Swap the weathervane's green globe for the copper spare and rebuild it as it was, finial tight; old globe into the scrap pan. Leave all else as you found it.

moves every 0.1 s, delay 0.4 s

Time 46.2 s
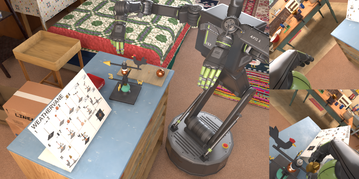C544 R479689528500600499477500403018t515531624i524564626m507564625r490542556l478542551e518667612 L572667441500600499561501580096t515512623i521394624m504394625r487393622l472396602e643631410

R544544496
R543546494499500499500
R541548494
R538550493
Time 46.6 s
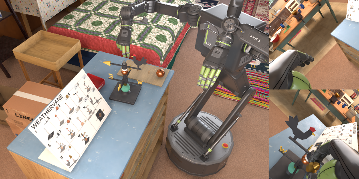C544 R491704533502600499477500403018t515531624i524564626m507564625r489542556l478542551e527669624 L572667441500600499561501580096t515512623i521394624m504394625r487393622l472396602e643631410

R536550491500500499500e497513495
R533552490e494517490
R528551490
R520548492499500500500
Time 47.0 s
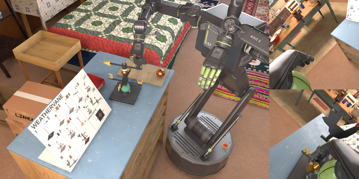C544 R507722531502600499477499403018t515531624i524564626m507564625r489542556l478542551e529670627 L572667441500600499561501580096t515512623i521394624m504394625r487393622l472396602e643631410

R511541495499500500500
R505531499
R502521500
R501511500
